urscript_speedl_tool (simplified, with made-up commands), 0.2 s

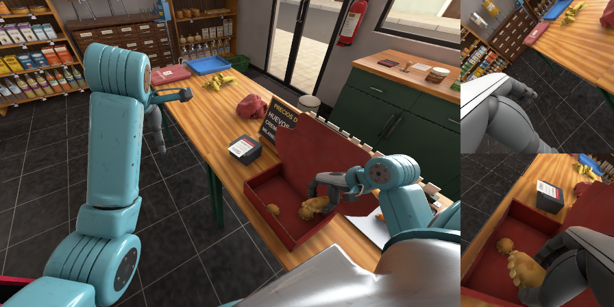R 266 507 286, -7 97 -24, -31 21 93, 36, tips 15 21 124, 21 72 125, 4 72 125. L -185 306 364, 0 100 0, 44 0 -90, 96, tips 15 12 123, 21 -106 124, 4 -106 125. Base. Head -26 46. Camera 688, 0 72 70, 100 0 0

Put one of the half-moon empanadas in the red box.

right: speedl(in_tool([0.047, 0.080, 0.052, -0.20, 0.06, 0.65]), a=5)
right: rq_move(199)
right: set_thumb([0.000, 0.000, 0.000])
right: set_index([0.000, 0.000, 0.000])
right: set_middle([0.000, 0.000, 0.000])
left: speedl(in_tool([0.000, 0.000, 0.000, 0.00, 0.00, 0.00]), a=5)
left: rq_move(0)
left: set_thumb([0.000, 0.000, 0.000])
left: set_index([0.000, 0.000, 0.000])
left: set_middle([0.000, 0.000, 0.000])
set_base([0.000, 0.000, 0.00])
set_head([0.00, 0.00])
